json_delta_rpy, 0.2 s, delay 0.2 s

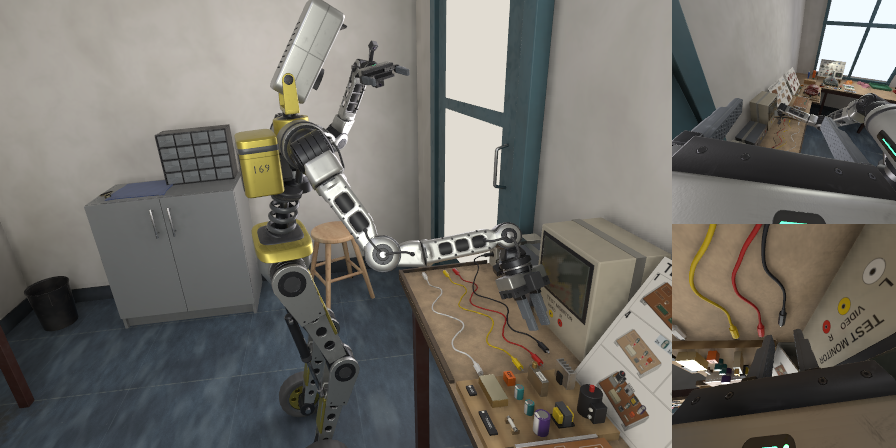R 464 -557 63, 11 -51 -85, 98 20 0, 28. L 390 101 588, 10 -99 -12, -98 -8 -16, 110. Base. Camera -144 -1227 666, 21 90 -37, 96 -26 -9

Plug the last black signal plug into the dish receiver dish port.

{"right": {"position": {"x": 2.0, "y": -1.7, "z": -17.5}}}
